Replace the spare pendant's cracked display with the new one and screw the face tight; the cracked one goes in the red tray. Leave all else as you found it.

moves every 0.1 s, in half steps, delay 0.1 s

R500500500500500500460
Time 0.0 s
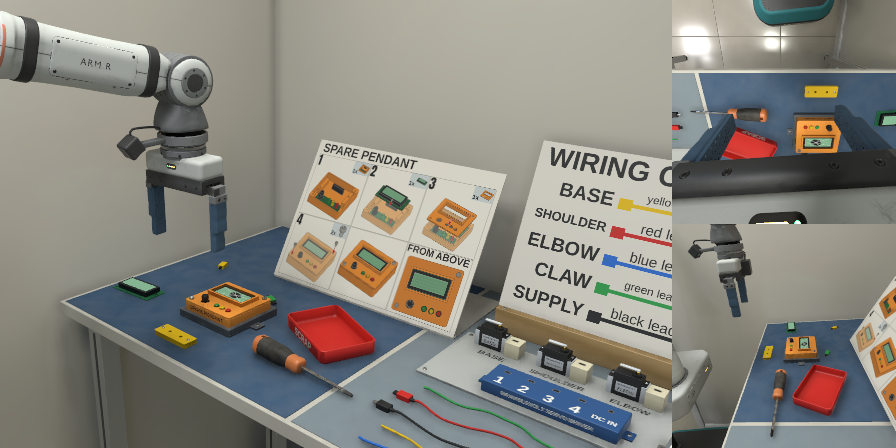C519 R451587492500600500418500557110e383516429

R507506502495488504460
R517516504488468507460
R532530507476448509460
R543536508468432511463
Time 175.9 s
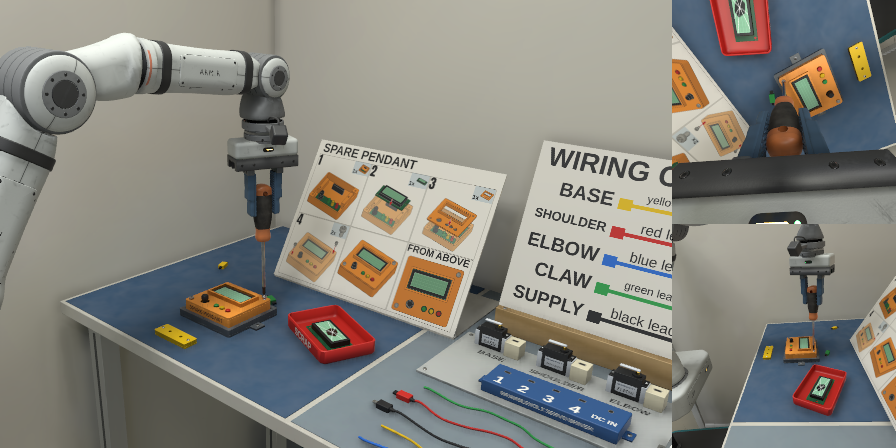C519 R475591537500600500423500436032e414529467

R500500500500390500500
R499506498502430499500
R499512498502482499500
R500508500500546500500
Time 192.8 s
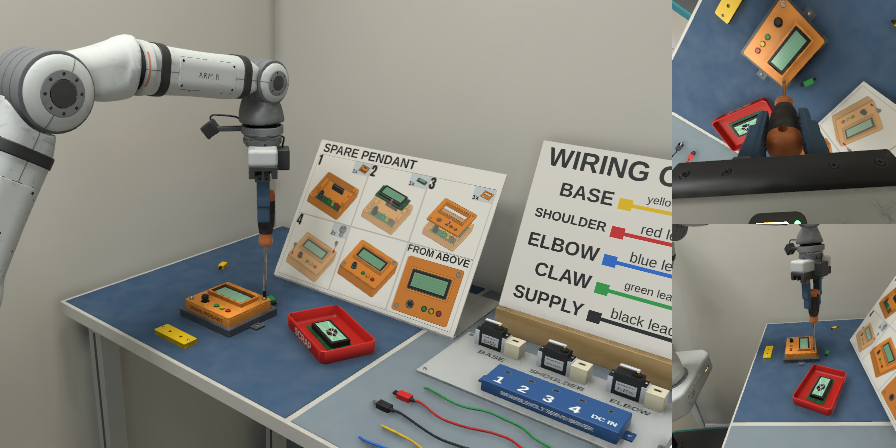C519 R475593537500600500512500599032e414529466

R500502500500618500500
R500502500500618500500
R500502500500620500500
R500502500500620500500
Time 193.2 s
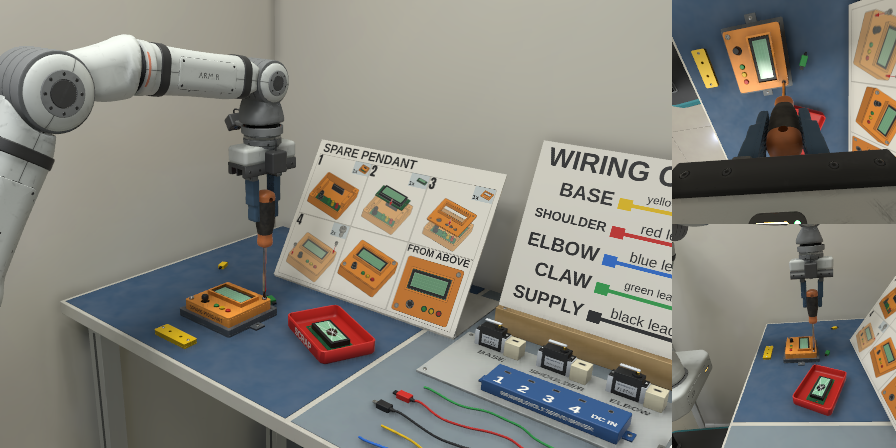C519 R475593537500600500584500554032e414529466

R500502500500618500500
R500502500500618500500
R500500500500610500500
R500494500500570500500
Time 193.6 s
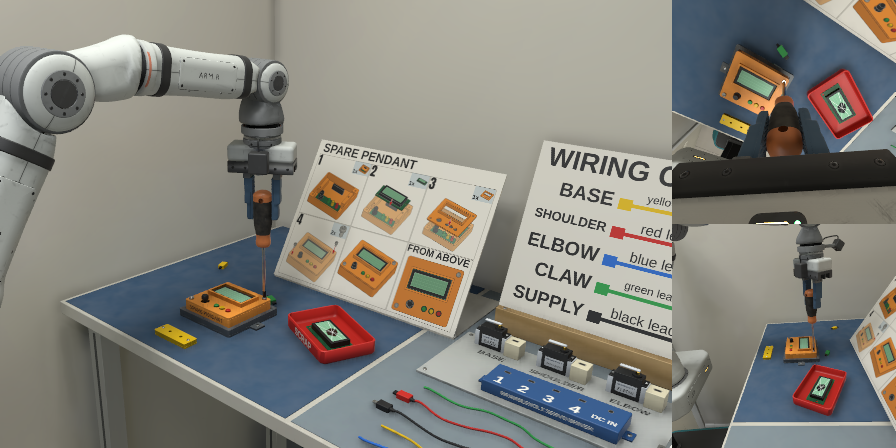C519 R475593537500600500595500469032e414529466

R500488500500518500500
R499488498500454500500
R499494498500406500500
R500500500500386500500
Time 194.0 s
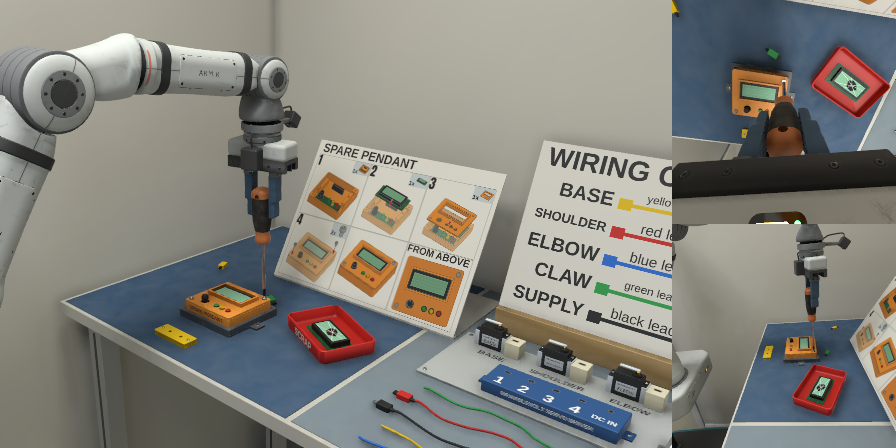C519 R475591537500600500596500473032e414529466

R500500500500382500500
R500500500500382500500
R500498500500382500500
R500498500500382500500
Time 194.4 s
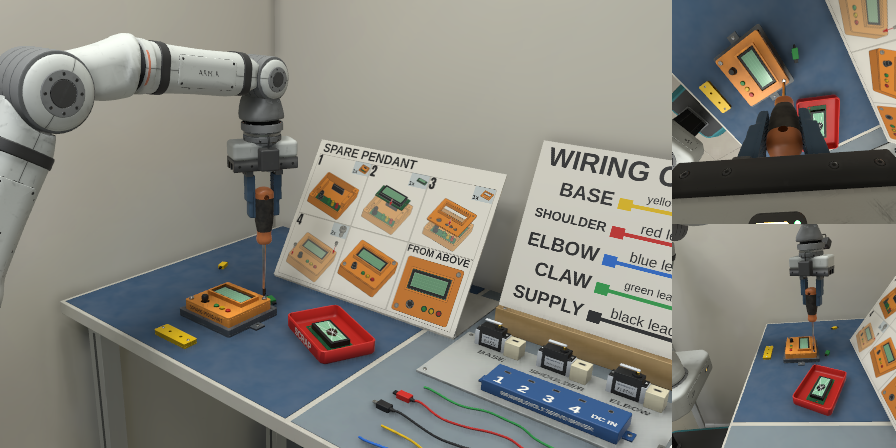C519 R475591537500600500582500557032e414529466

R500498500500380500500
R500500500500380500500
R500500500500382500500
R500498500500382500500
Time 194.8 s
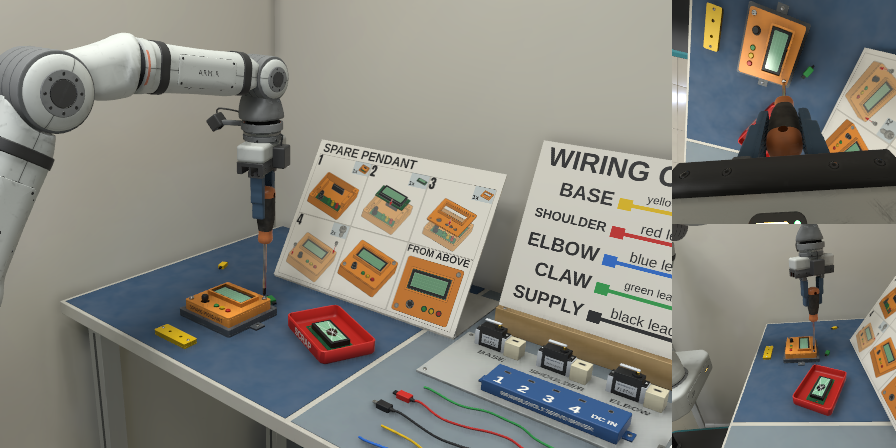C519 R475591537500600500507500600032e414529466

R500498500500382500500
R500500500500382500500
R500500500500382500500
R500498500499380498500
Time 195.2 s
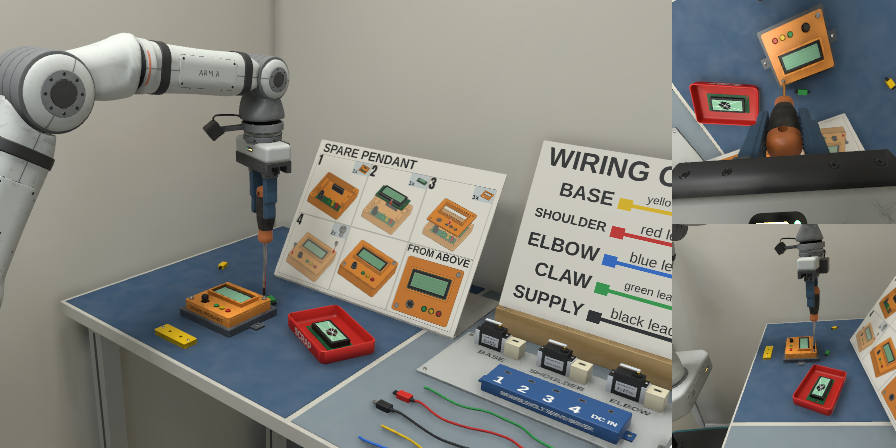C519 R475591537500600501427499569032e414529466

R499498498499380498500
R499500498500382500500
R500500500500382500500
R500498500500382500500
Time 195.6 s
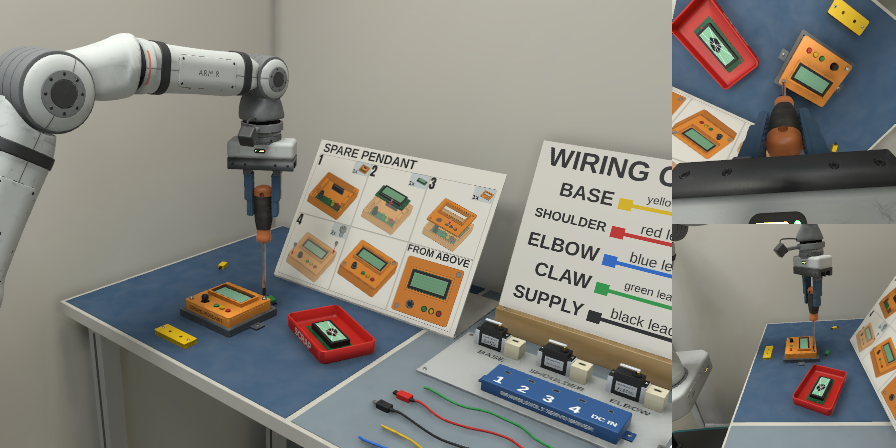C519 R475591537500600500401500487032e414529466

R500498500500380500500
R500500500500380500500
R500502500500390500500
R499506498500432500500
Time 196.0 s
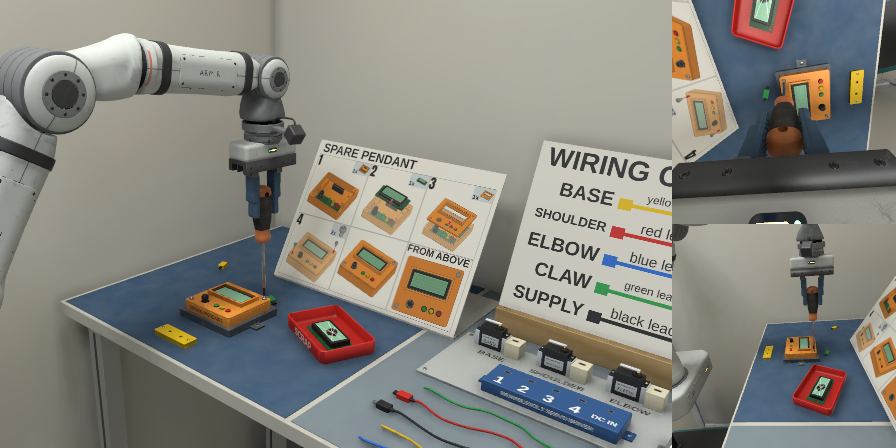C519 R475591537500600500447500415032e414529467

R499510498500474500500
R500508500
hold
hold
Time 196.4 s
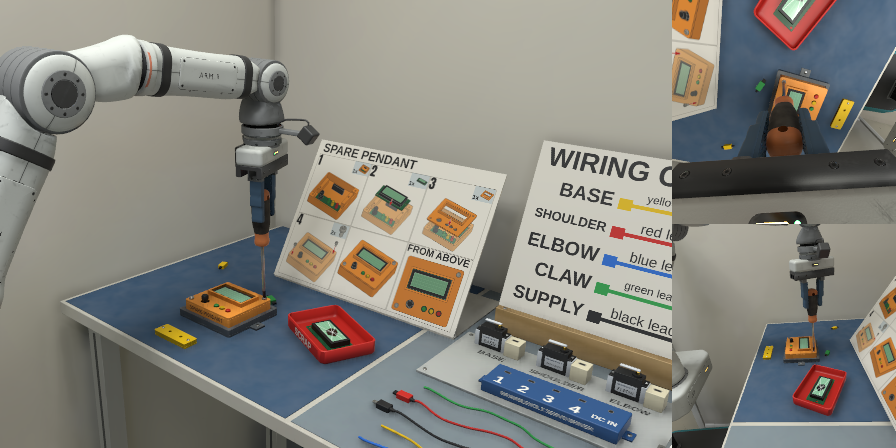C519 R475593537500600500466500406032e414529467

R500502500500550500500
R500502500500598500500
R500502500500616500500
R500502500500618500500
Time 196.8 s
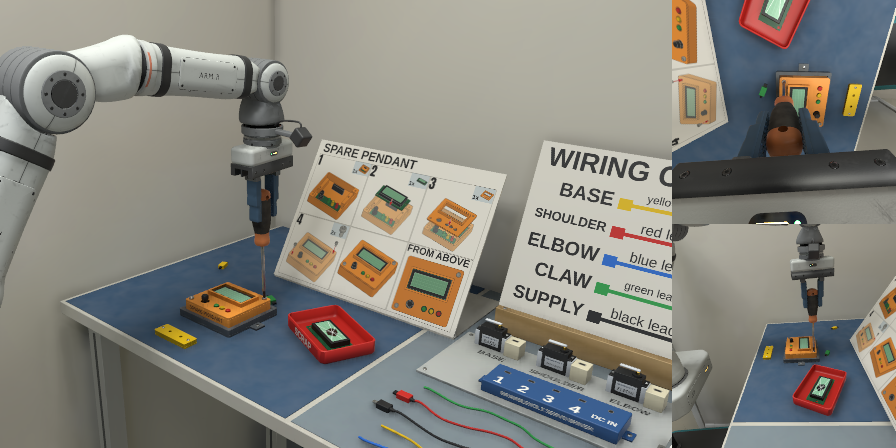C519 R475593537500600500428500430032e414529466

R500502500500618500500
R500502500500618500500
R502502499500618500500
R502502499500616500500
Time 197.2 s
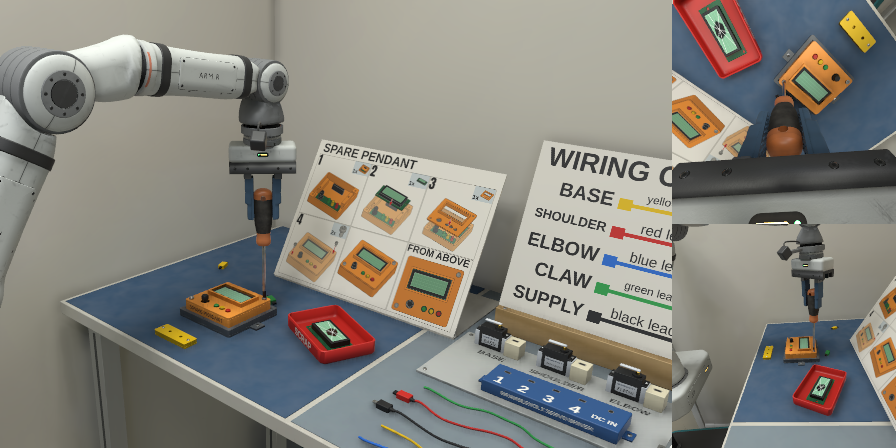C519 R475593537500600500401500511032e414529466

R502502499500616500500
R500502500500618500500
R500502500500618500500
R500502500500616500500
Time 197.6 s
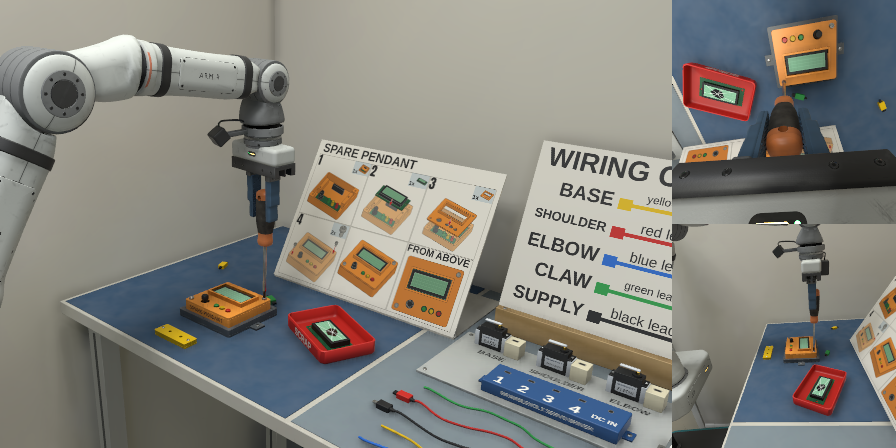C519 R475593537500600500445500583032e414529466

R500502500500616500500
R500502500500618500500
R500502500500618500500
R500502500500610500500
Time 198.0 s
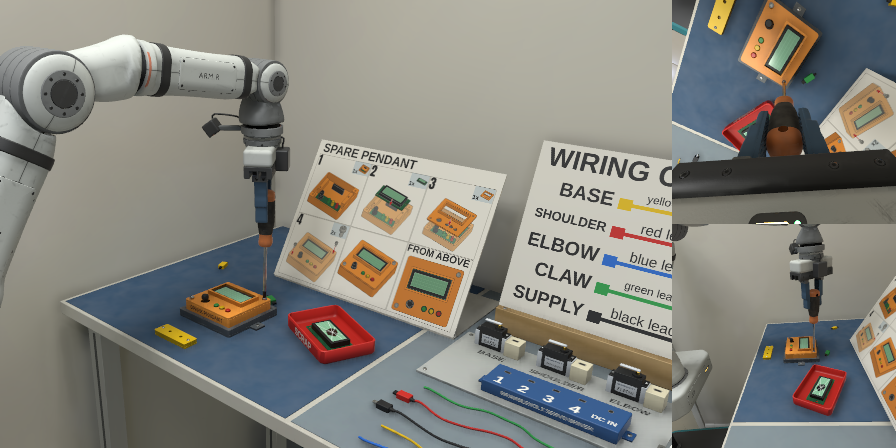C519 R475593537500600500527500596032e414529466

R500502500500570500500
R500502500500528500500
hold
hold
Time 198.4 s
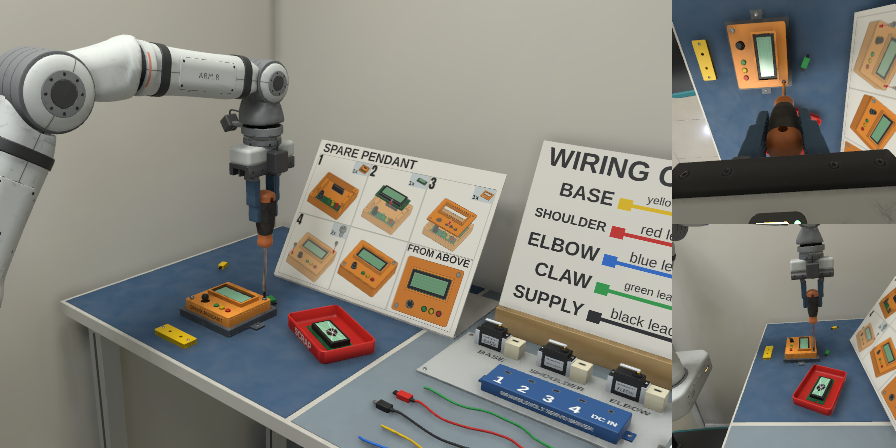C519 R475593537500600500564500577032e414529466

R500500500500488500500
R502496499500474500500
R500474497501478502500
R502454493501482502500
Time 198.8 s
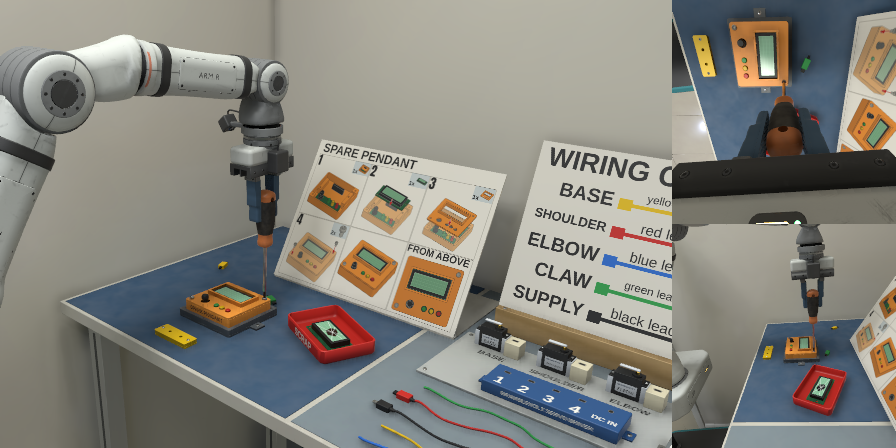C519 R475592537500600500555500584032e414529466

R505464481502466506500
R511486467503440510500
R517502449503416516500
R520508439501400520500
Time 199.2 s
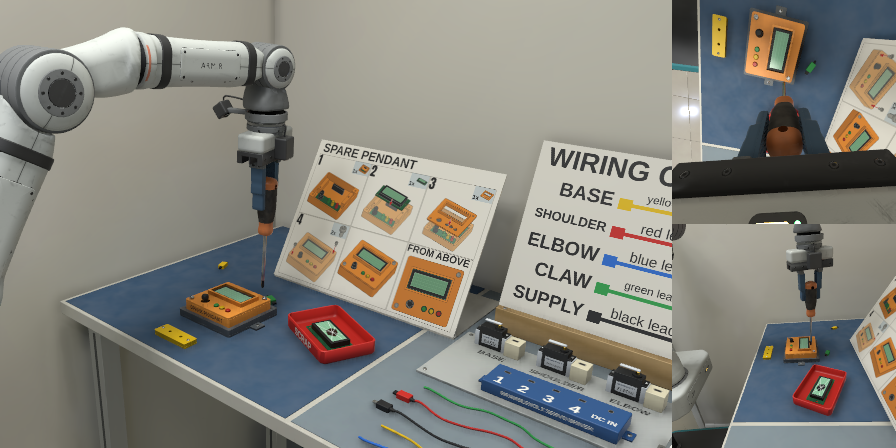C519 R477586532494600501524500597032e416528463

R520510434498394520500
R522510432494392518500
R522508430489392517500
R525510430484392516500
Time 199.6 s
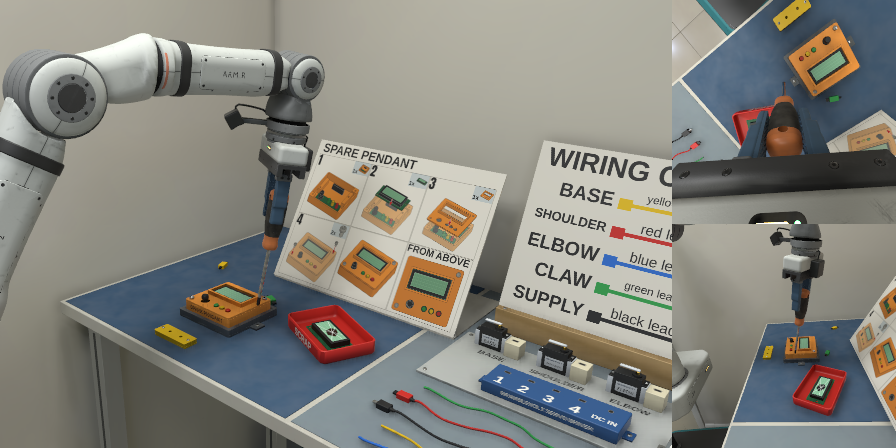C519 R481588517483598489448500585032e421530463

R529510429485392513500
R529508429482392510500
R533506431480392504500
R536506434479390500500
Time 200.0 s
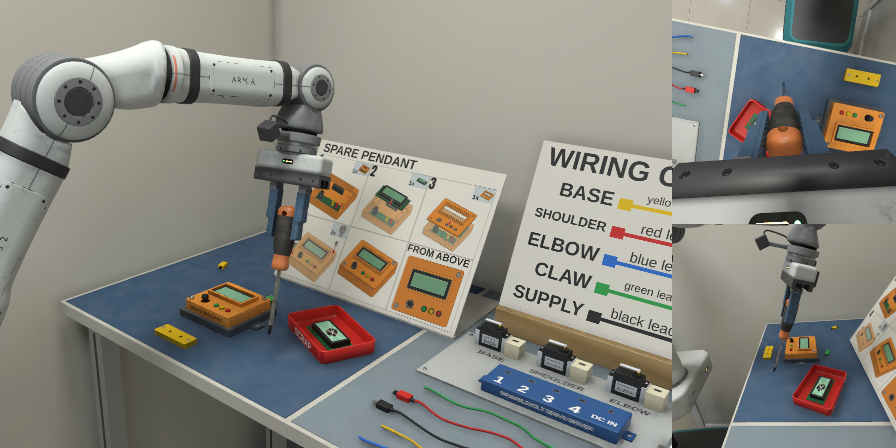C519 R487591502492594466402500522032e420529461

R536506434478392495500
R535508439479396491500
R528520453481408490500
R518534469481426487500
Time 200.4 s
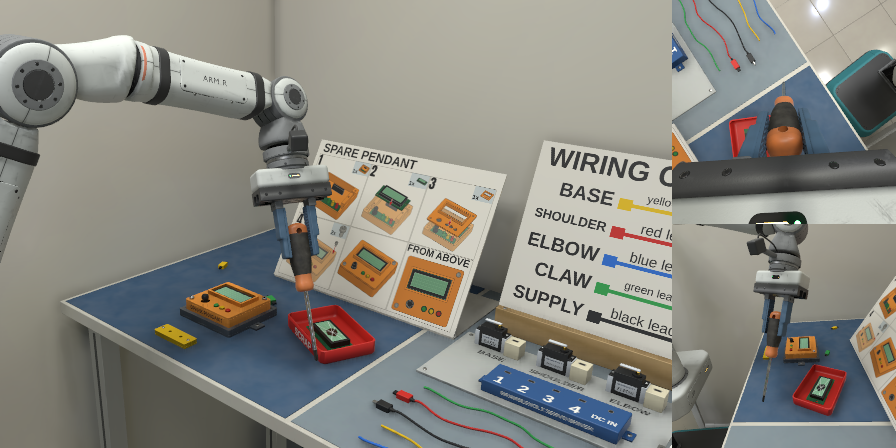C519 R495593488526587459415500447032e409522452

R504554492483454483500
R489568509485480482500
R484568516490496488500
R483558514495500494500
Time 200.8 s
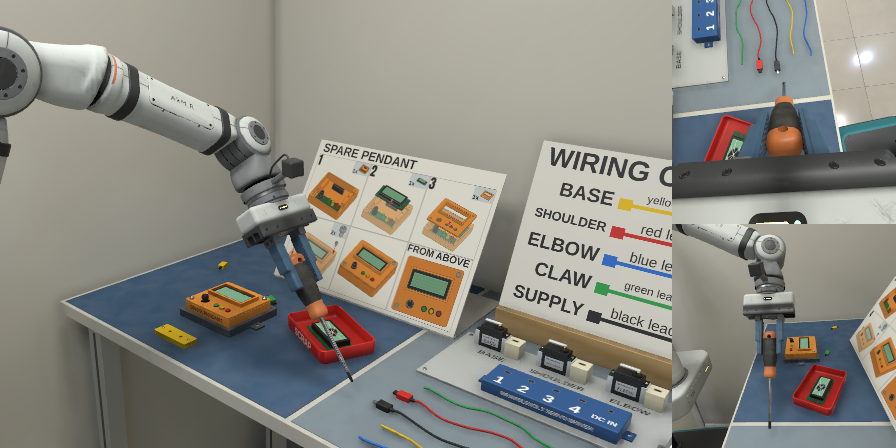C519 R495605487547578458434500425032e407522453

R476554518
R466556528
R466566531
R471572527
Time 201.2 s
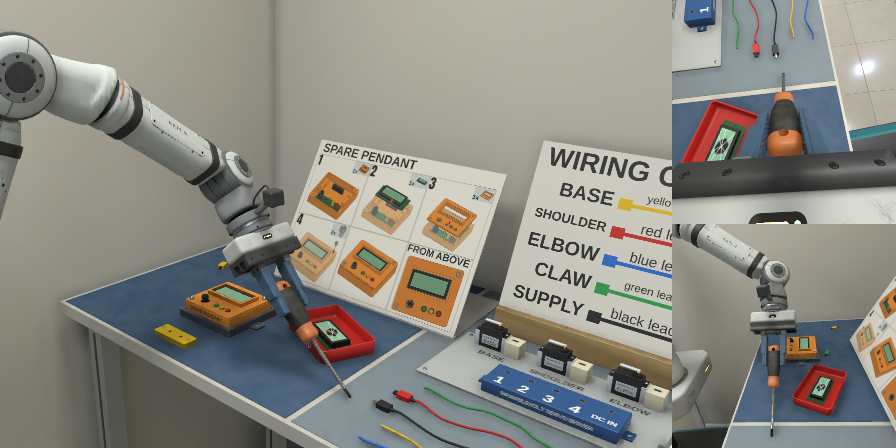C519 R489617492549575456434500425032e408524459

R475574521
R482574515
R488562510
R492548506
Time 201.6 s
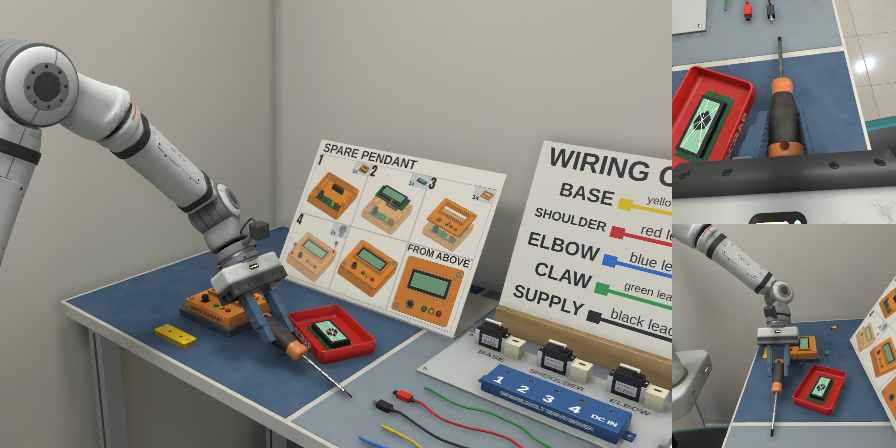C519 R484632496549575456434500425032e412528466

R497526503
hold
hold
R500502500503500503522
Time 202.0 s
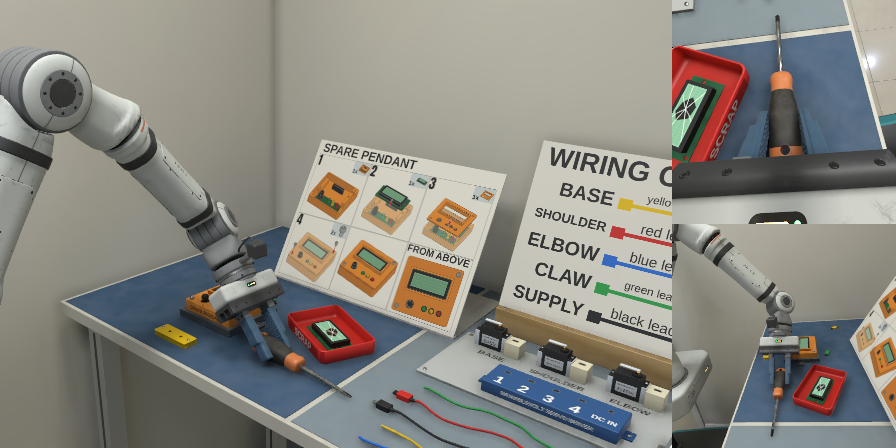C519 R484636496549576456434500425032e413529468

hold
hold
hold
hold
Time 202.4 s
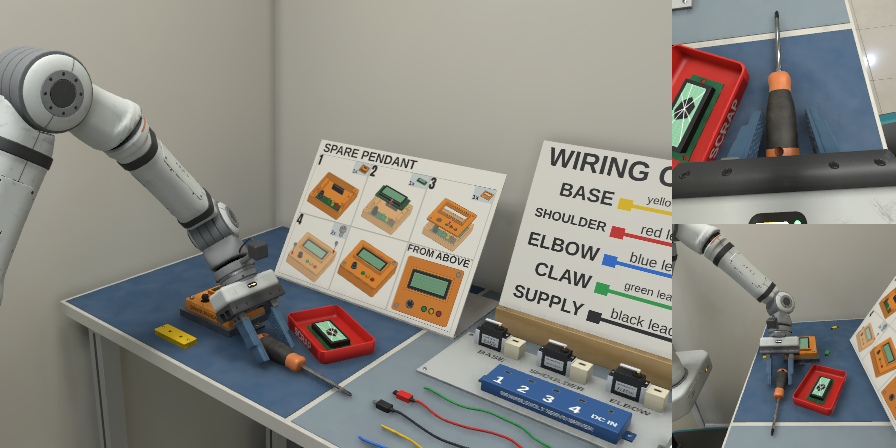C519 R484637496548577457433500425054e413529468

hold
R500494500
R500472500
R500444500500500500540
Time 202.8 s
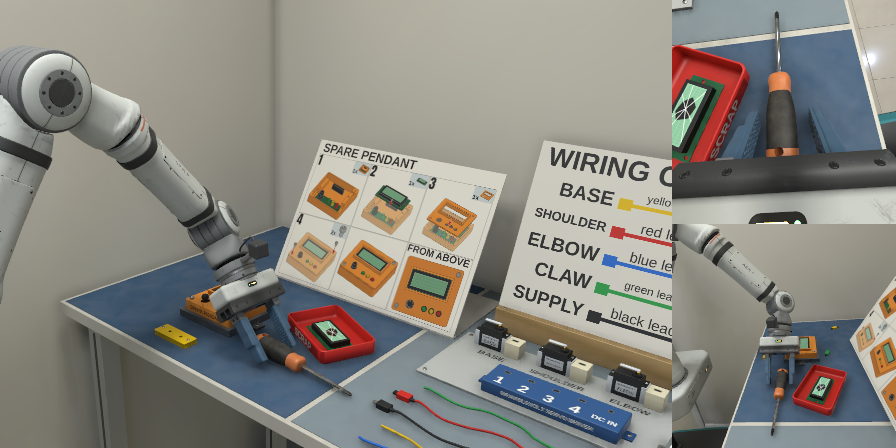C519 R484635496548577457433500425054e412528466

R500420500500498500540
R499406498500500500540
R499402498500500500540
R500408500500500500536
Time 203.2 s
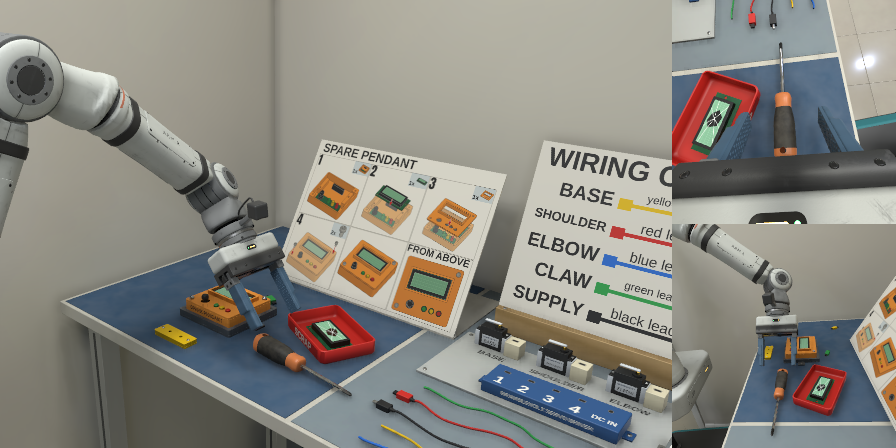C519 R484615496548577458434500425083e405523458

R500430500
R500454500
R500476500
hold
